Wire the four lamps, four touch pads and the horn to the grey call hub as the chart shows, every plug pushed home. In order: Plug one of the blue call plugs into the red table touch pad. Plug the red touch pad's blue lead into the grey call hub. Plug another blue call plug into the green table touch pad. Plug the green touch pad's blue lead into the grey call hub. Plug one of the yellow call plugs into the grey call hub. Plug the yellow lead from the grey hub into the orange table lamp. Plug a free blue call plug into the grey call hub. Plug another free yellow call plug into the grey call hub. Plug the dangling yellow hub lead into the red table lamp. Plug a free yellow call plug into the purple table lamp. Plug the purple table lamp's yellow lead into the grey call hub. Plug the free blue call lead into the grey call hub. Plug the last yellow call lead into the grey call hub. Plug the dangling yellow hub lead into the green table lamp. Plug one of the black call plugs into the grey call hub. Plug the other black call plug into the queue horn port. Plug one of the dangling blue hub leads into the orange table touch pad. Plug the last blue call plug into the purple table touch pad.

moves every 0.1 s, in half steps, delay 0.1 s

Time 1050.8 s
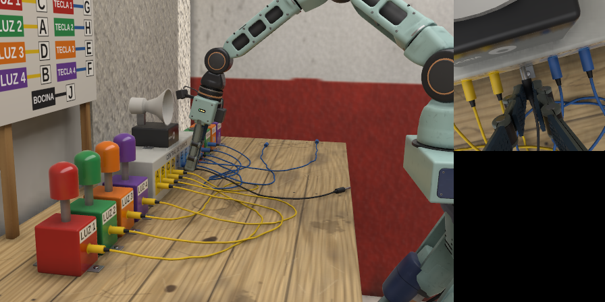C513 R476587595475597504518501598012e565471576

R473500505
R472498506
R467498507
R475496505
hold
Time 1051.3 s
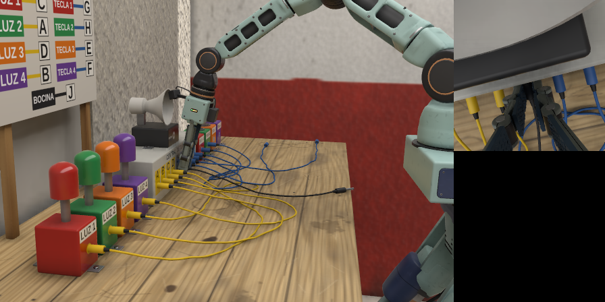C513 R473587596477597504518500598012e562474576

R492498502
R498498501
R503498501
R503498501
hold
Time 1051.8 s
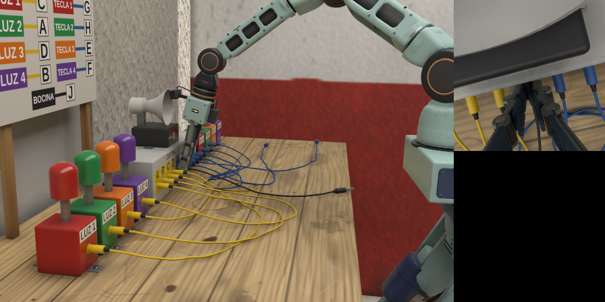C513 R473587595475597504518500598012e563472576

hold
R503498501500500500517
hold
R502500499
hold
R505486497
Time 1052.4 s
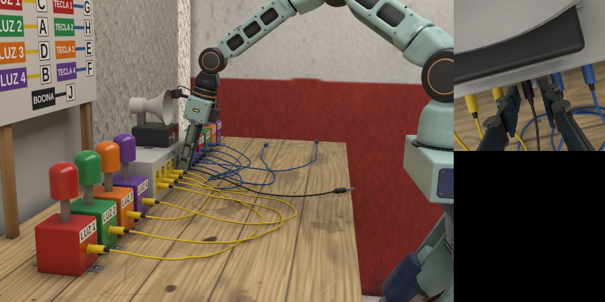C513 R473587596474597504518500598029e563472576

R516460496
R527444495500510500500
R536452494500524500500
R539466492500534500500
R545478491501538497500
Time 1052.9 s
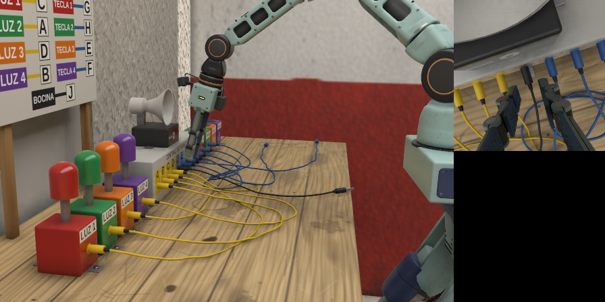C513 R479576594474596507530500596029e570461570

R550484491501540497500
R552490490499538498500
R553494492499538498500e517470468
R553498492499538498500
R553500492499538498500
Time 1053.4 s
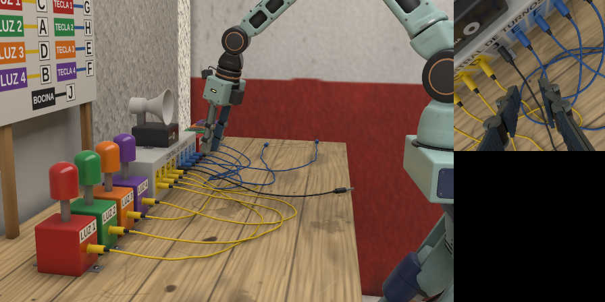C513 R493573592479597516562500579029e574451559

R553500492501538497500
R553502492501538497500
R553502492500538500500
R551502493500538500500
R551502493501538497500
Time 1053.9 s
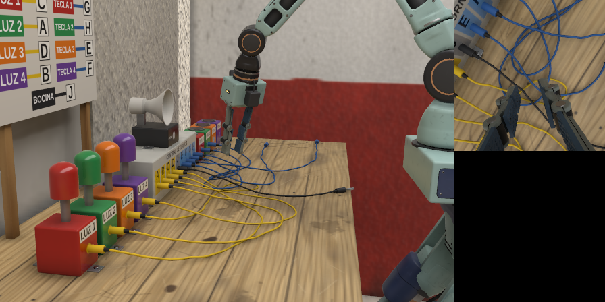C513 R506573590485597521584501555029e576446551

R551502493501538497500
R553502492499538498500
R553502494499538498500
R553502494501538497500
R551502493501538497500
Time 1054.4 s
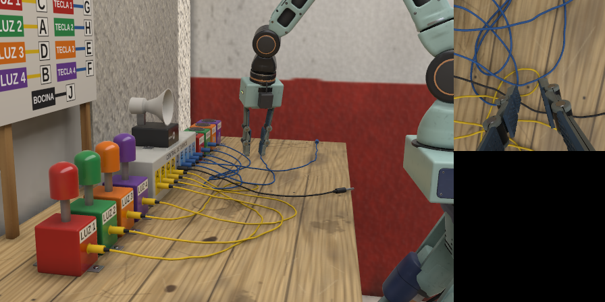C513 R521574588495597525598501518029e579442543

R551500493500538500500
R552502495500538500500
R552502495499538498500
R551502493499538498500e511494496
R553502494501538497500e514494497
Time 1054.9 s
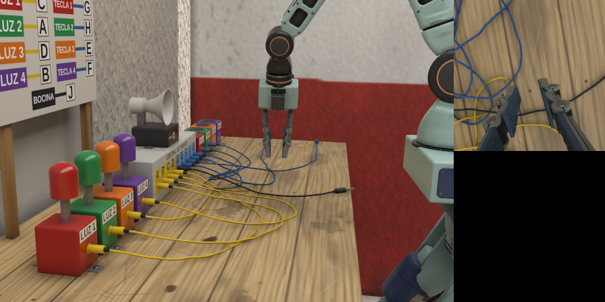C513 R535574586504597525598500482029e582440540

R553500494502540499500
R551500493500538500500
R552502495499538498500
R553504496499538498500
R550504495500538500500
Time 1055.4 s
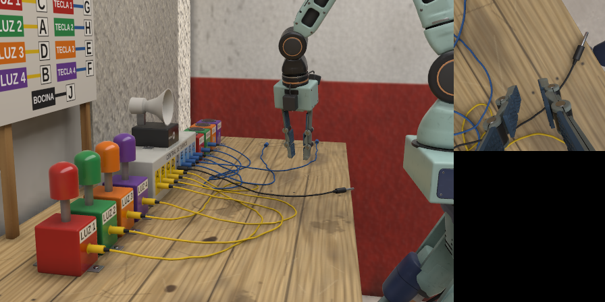C513 R549575584513597522586500449029e586438538

R552506495500538500500
R552508495501538497500
R549512494501538497500
R549516494500538500500
R547522495500538500500
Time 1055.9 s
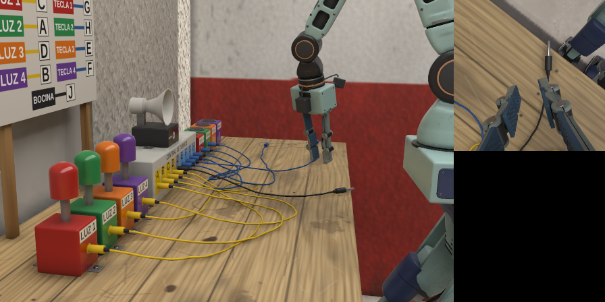C513 R561577583520597517565500424029e587438538

R543528495500534500500
R539530497499526498500
R529524498499516498500
hold
R502502499
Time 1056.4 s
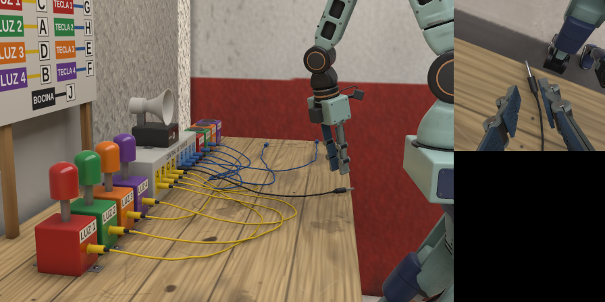C513 R573584582524597510541500409029e584440541

hold
hold
R499522498500498500500
R498542496500496500500
R498548496500494500500
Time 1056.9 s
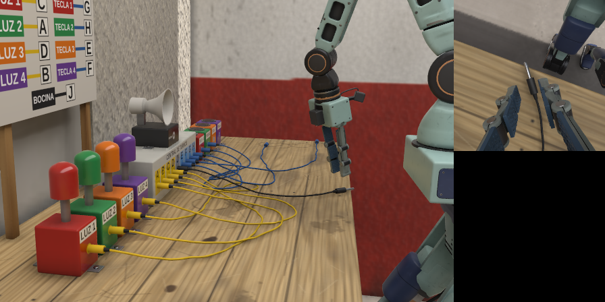C513 R573585582523597511542500409029e582441542

R500542496
R501532497
R500522500
R500512500
R500504500
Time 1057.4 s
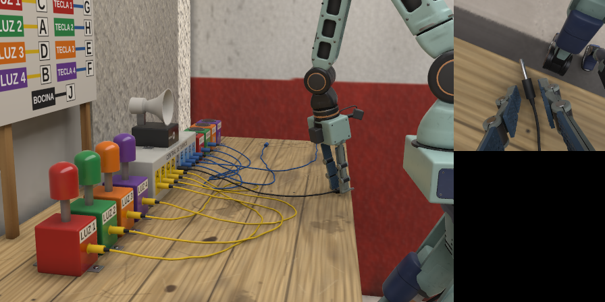C513 R572596581524597511544500410029e573446545

hold
R500500500500500500470
R500500500
hold
hold
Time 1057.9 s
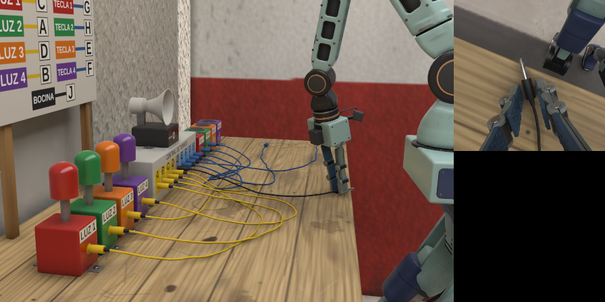C513 R572596581523597511544500410013e572447545

hold
hold
hold
hold
R498478501500498500500
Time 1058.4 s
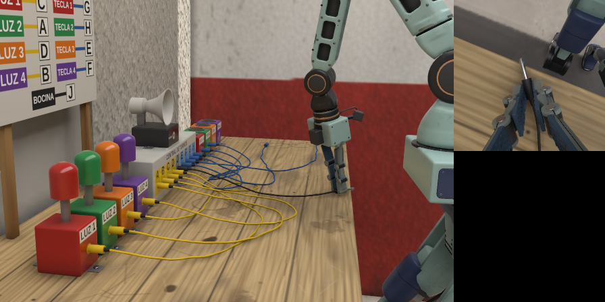C513 R572596581523597511544500410012e572447545

R496454500500492500500
R489444501500480500500
R485448501500470500500
R480448502500464500500
R480448502500462500500
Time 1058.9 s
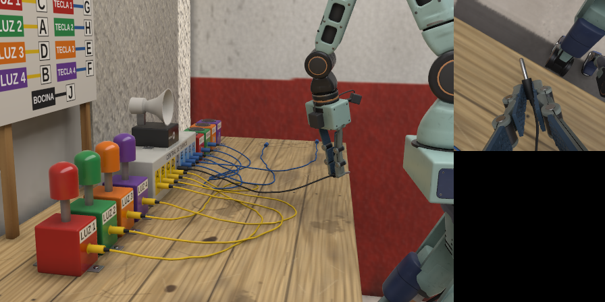C513 R570584581521597515559500419012e582440540

R480448502500462500500
R479450503500462500500
R477450504500462500500
R477452504500464500500
R472454504499462498500
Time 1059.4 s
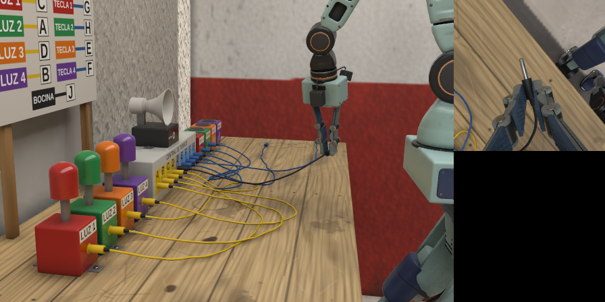C513 R564570582514597522584501445012e597434534

R470458503499462498500
R464462506500462500500
R460466506500464500500
R454472507500464500500
R449480507500462500500
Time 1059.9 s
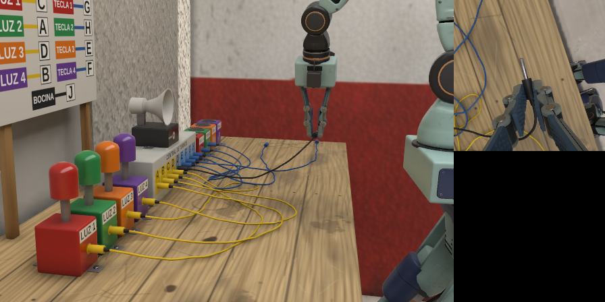C513 R555559583506597525597500478012e605433530

R448488505500462500500
R447494506499462503500
R445498507499462503500
R446500509501464502500
R447504508500464500500
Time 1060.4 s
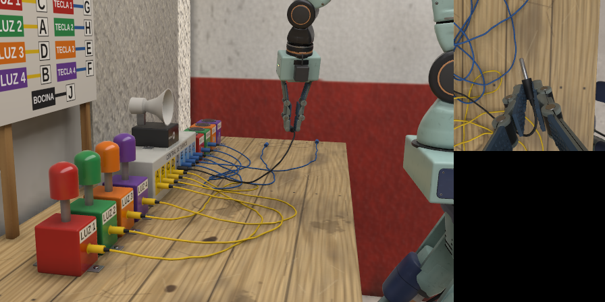C513 R540557585497597526599500513012e601433531

R445504507498462501500
R447504506498462501500
R447504508501462502500
R447504506501462502500
R445504507501462502500e479510528
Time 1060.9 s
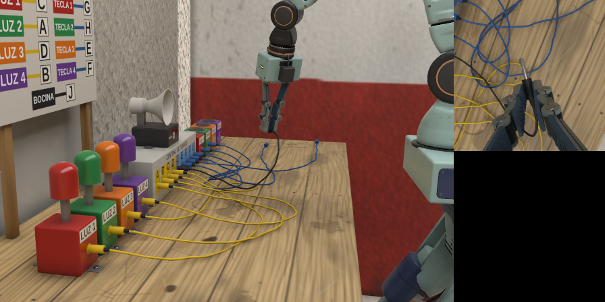C513 R526558587488597523588500547012e594435535

R446504509498462501500
R448504510498464501500
R447504506499464503500
R445502507501462502500
R445504507501462502500
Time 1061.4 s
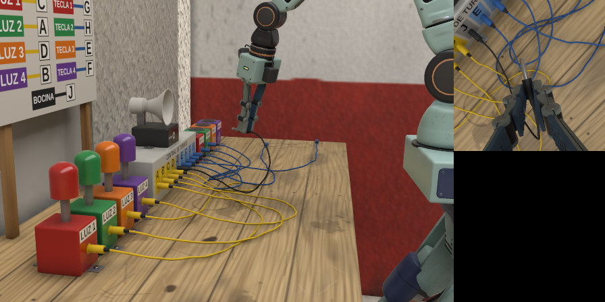C513 R509559589480597516564500577012e586440545

R446504509501462502500
R446504509499462503500
R446504509498464501500
R446506509500462500500
R444508510501464502500
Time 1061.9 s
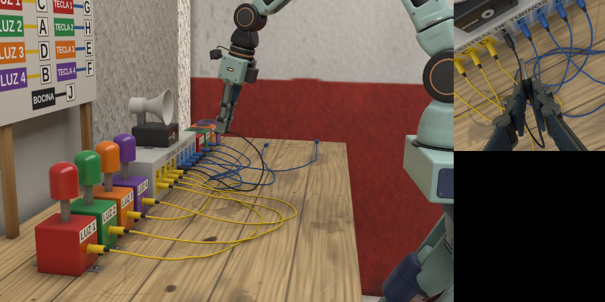C513 R495560592477597508533500594012e579446554

R443516508499472503500
R446520509499482503500
R452516508501492502500
R464508506
R479504503
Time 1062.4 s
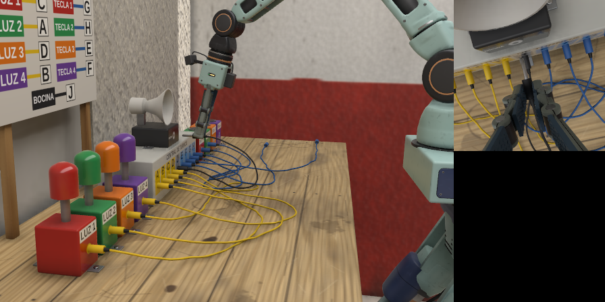C513 R481564594475597504518500598012e570455561

hold
R500500500
hold
hold
R497498499
R495496498
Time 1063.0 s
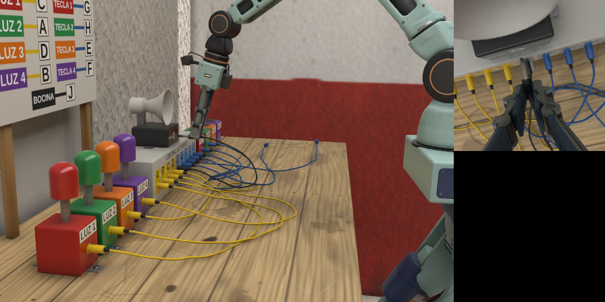C513 R480564594474597505518500598012e570455561

R493496499
R491498500
R488500502
R486500503
R484500504
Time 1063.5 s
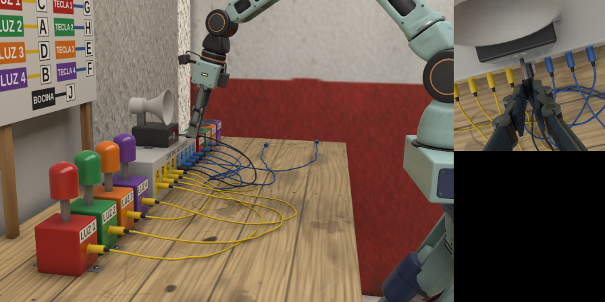C513 R478564594475597505518500598012e568456561

R481500503
R477500504
R480498504
R475498505
R469498506
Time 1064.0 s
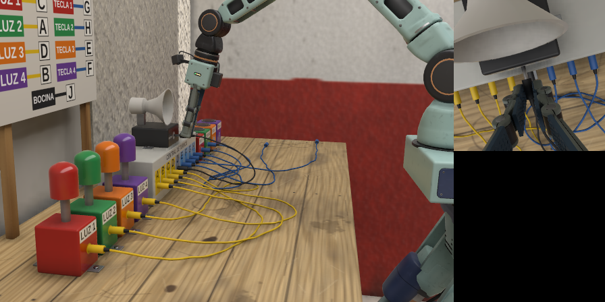C513 R474564595476597504518500598012e564460562

R471496505
R467496507
R469496506
R483494502
R494496501
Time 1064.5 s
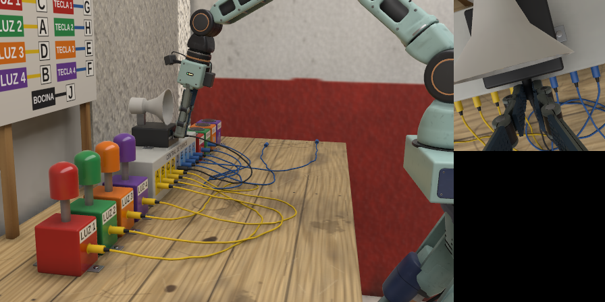C513 R470564596477597504518500598012e561463563

R500496500
R504496498
R505496497
hold
hold
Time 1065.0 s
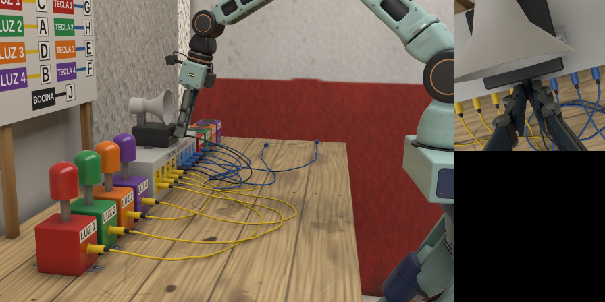C513 R470564596474597505519500598012e563461562

R504496500499500498517
hold
hold
hold
R502498499
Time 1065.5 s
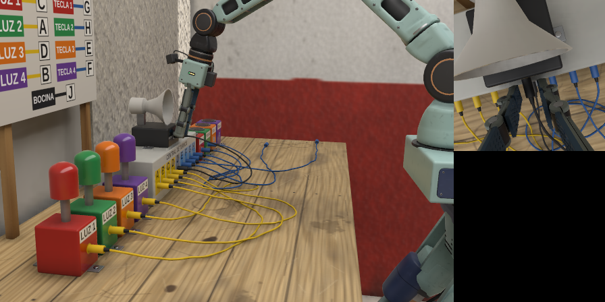C513 R471563596475597505519500598029e563461562

R511476496
R524454494500502500500
R539454492501514502500
R547470490500528500500
R553484489499536498500
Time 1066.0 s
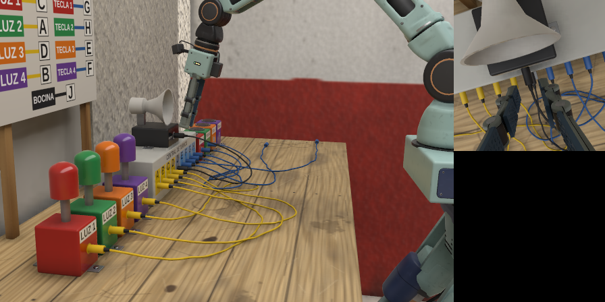C513 R477555594474596507526500597029e570452557

R556492490499536498500
R558496489499538498500
R558498489502538499500
R558500493501536497500
R556500502499536498500
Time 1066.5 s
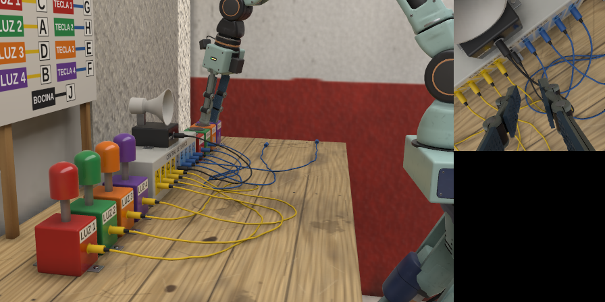C513 R492553591478596515557500582029e578444547

R553502514499538498500
R549502523499536498500
R542504534499536498500
R532504546502536499500
R523508551502536499500
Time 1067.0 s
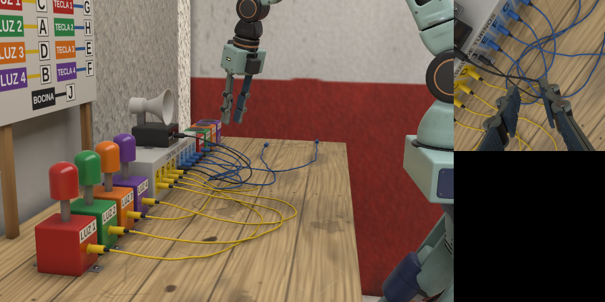C513 R505554597485597521582501558029e581442544

R520512553499538498500
R519518551499538498500
R518524549502538499500
R516528546502536499500
R515532544500536500500e474522523
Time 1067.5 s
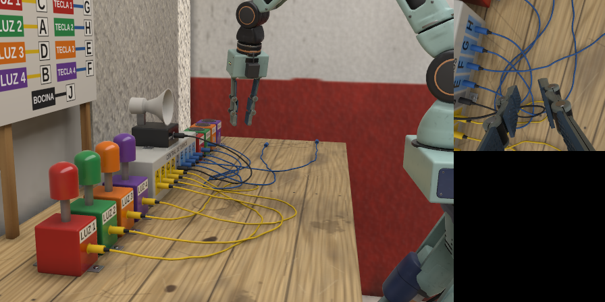C513 R510558610493597524596500529029e575445547

R515538544500538500500
R515540544502538499500
R514538538502536499500
R515538540501536502500
R515540540501530502500
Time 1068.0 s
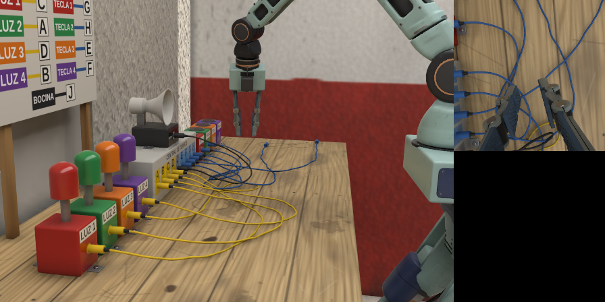C513 R514568621502597525600499495029e567453553

R514536538502522499500
R508524523502512499500
hold
R502498499501500502500
R499498498
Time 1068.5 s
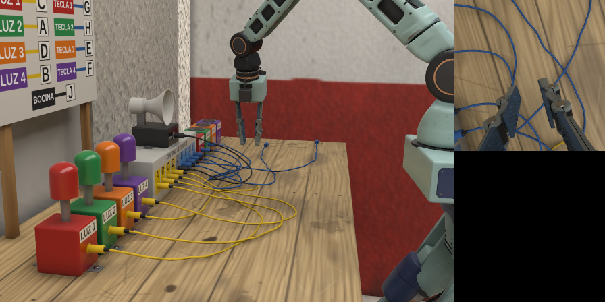C513 R517575629506597525597500477029e562459557

hold
B500498500
B500495500
B499491500
B499488500
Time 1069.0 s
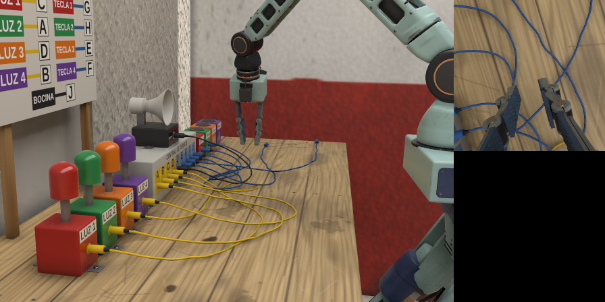C513 R517575629505597525597500477029e562459558

B499485500
B499482500
B499478500
B499475500
B498473500
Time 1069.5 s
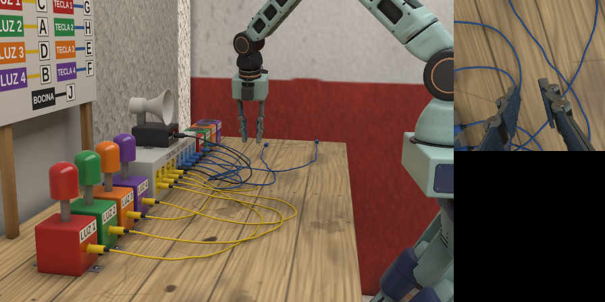C513 R519575640506597525597500477029e564459569

B498470500
B498468500
B498467500
B498465500
B498463500
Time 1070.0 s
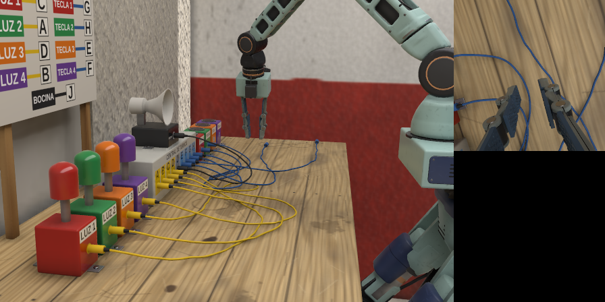C513 R522575656506597525597500477029e568459586

B497461501
B497461501
B497462500
B498461500
B498461500
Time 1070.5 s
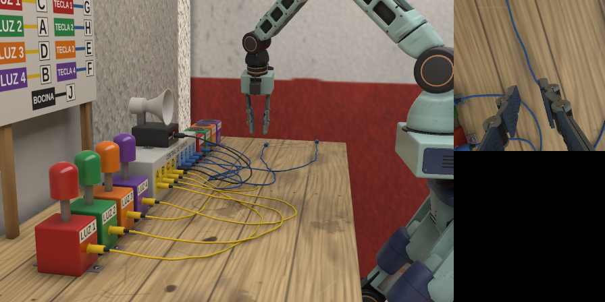C513 R525575674505597525597500478029e571459603

B498461500
B497462500
B498463500
B498465500
B498467500
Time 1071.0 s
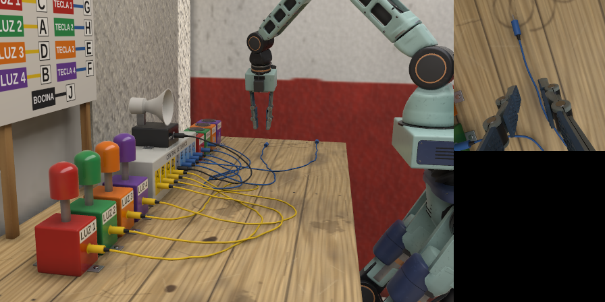C513 R529575697505597525597500478029e575459627

B498469500
B498471500
B498474500
B498477500
B499480500
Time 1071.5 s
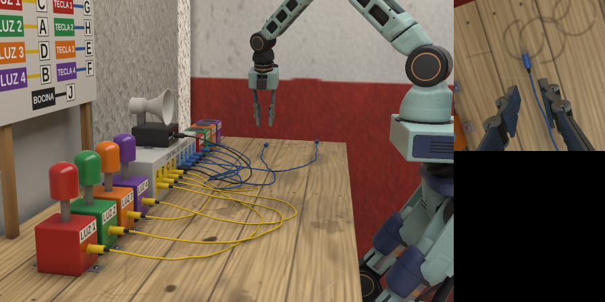C513 R533575712505597525597500478029e578459642

B499483500
B499486500
B499489500
B500493500
B500496500
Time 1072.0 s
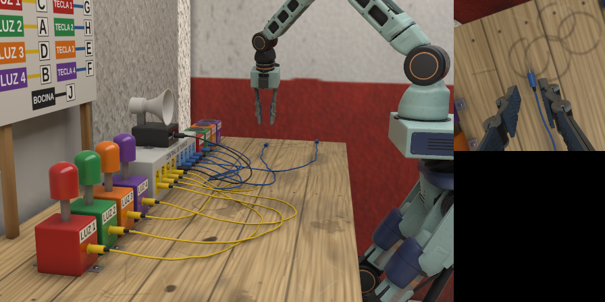C513 R534575720505597525597500478029e579459648

hold
hold
hold
hold
R500504500
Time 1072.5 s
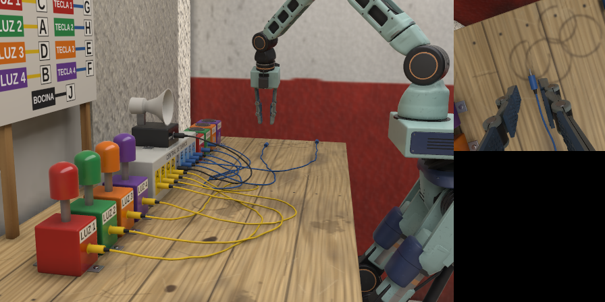C513 R534575721505597525597500478030e580459649

R500524500
R502546499
R503562501
R503564501
R502558499
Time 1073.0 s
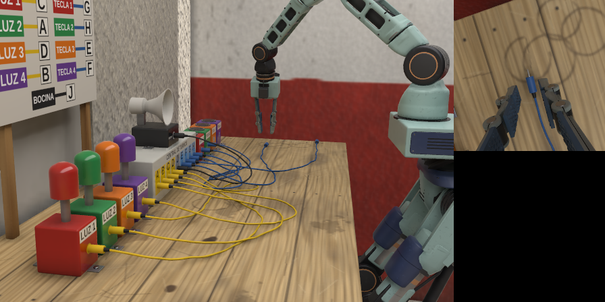C513 R534587721506597525597500478029e575464652

R502546499
R500534500
R500522500
R500512500
hold
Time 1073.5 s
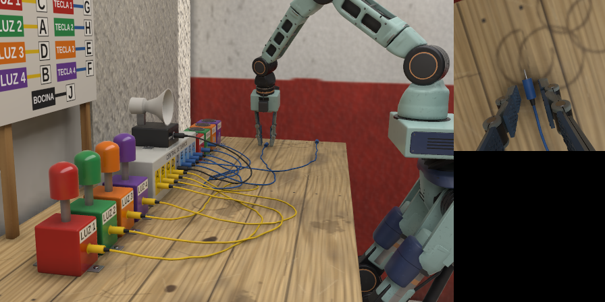C513 R535595721506597525597500478029e572468653

hold
R500500500500500500470
hold
hold
hold
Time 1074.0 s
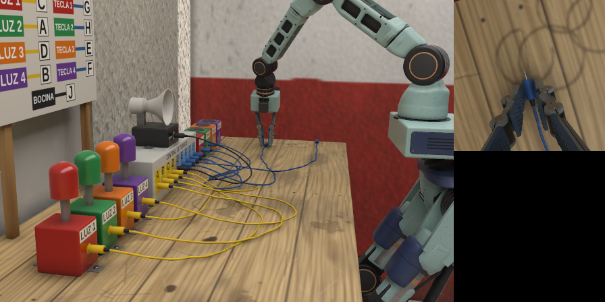C513 R535595721506597526597500478013e572469653

hold
hold
hold
hold
R497478499500498500500
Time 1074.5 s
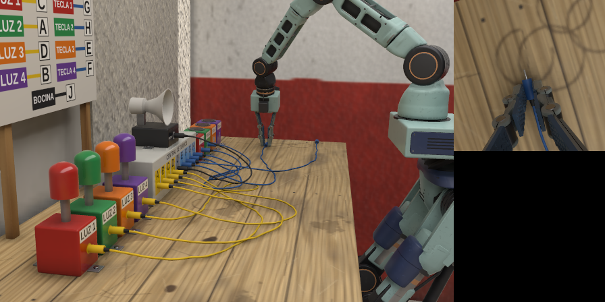C513 R535595721506597526597500478012e572469653

R496458497500494500500
R493454495500482500500
R489464492500470500500
R486470492499464498500
R485468490500462500500
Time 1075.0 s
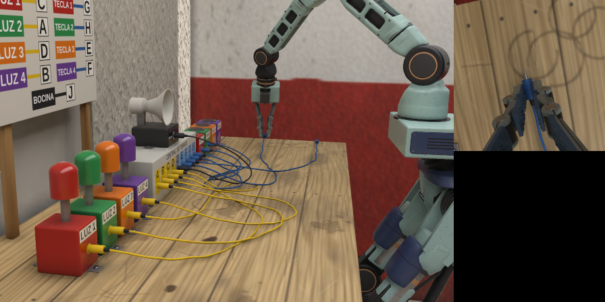C513 R533586719501596526600500494012e577463652

R485470490498462501500
R483472489498464501500
R480476488500464500500
R478478485500462500500
R474482482498462501500
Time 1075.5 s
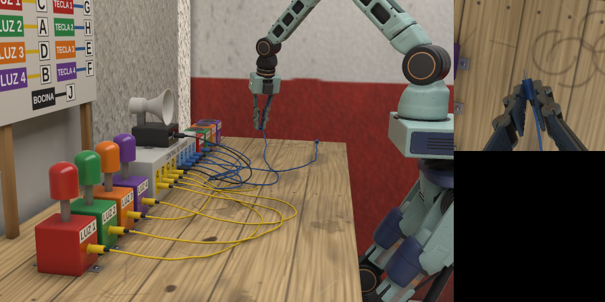C513 R528579716493597525596500529012e583457652

R473488483498464501500
R473492483500464500500
R472494481500462500500
R470496482499462503500
R471500484499464503500
